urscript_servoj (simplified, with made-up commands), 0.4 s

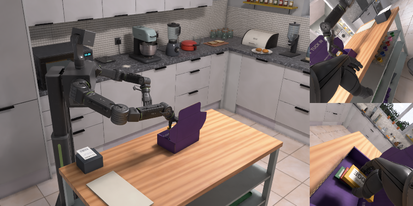R joints 75 41 -82 73 82 -48 -3, 647 -192 116, -1 0 -100, 82 57 -1, 41, tips 12 12 104, 18 66 106, 3 65 106, -11 65 102, -23 62 92. L joints 53 46 -59 105 89 -64 -36, 472 103 119, 0 -5 -100, -13 99 -5, 60, tips 13 -3 105, 18 -75 105, 4 -75 105, -11 -76 102, -23 -75 91. Torso joints 793. Base. Camera 407 -1911 1107, 6 90 -42, 100 -6 1
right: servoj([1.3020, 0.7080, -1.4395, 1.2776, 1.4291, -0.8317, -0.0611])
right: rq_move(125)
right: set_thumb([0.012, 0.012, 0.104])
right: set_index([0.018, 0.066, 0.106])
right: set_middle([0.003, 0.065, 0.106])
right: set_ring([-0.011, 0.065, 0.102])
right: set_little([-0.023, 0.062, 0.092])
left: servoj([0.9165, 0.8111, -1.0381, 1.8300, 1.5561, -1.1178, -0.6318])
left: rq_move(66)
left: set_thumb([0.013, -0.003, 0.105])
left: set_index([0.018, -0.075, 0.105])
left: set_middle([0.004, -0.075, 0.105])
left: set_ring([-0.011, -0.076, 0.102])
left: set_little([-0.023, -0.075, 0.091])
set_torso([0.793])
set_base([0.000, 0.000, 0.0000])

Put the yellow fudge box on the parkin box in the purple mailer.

right: servoj([1.3019, 0.5498, -1.3958, 1.0310, 1.5441, -0.8537, -0.3090])
right: rq_move(173)
right: set_thumb([0.011, 0.026, 0.102])
right: set_index([0.018, 0.061, 0.105])
right: set_middle([0.003, 0.058, 0.104])
right: set_ring([-0.011, 0.062, 0.101])
left: servoj([0.9155, 0.8127, -1.0377, 1.8338, 1.5560, -1.1168, -0.6302])
left: rq_move(67)
left: set_thumb([0.013, -0.003, 0.104])
left: set_index([0.018, -0.076, 0.105])
left: set_little([-0.023, -0.074, 0.092])
